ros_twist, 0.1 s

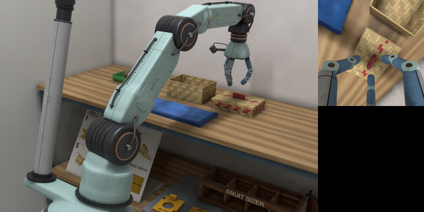R 574 -86 108, 0 0 -100, 100 0 0, 50, tips 0 -33 147, 29 17 147, -29 17 147. Base. Camera -813 -689 536, 78 53 -34, 57 -82 4

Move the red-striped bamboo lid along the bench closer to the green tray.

twist: {linear: {x: 0.049, y: -0.066, z: 0.009}, angular: {x: 0.00, y: 0.00, z: 0.00}}
gripper: {position: 0.050}
thumb: {thumb_x: 0.000, thumb_y: 0.000, thumb_z: 0.000}
index: {index_x: 0.000, index_y: 0.000, index_z: 0.000}
middle: {middle_x: 0.000, middle_y: 0.000, middle_z: 0.000}
cmd_vel: {linear: {x: 0.000, y: 0.000}, angular: {z: 0.00}}
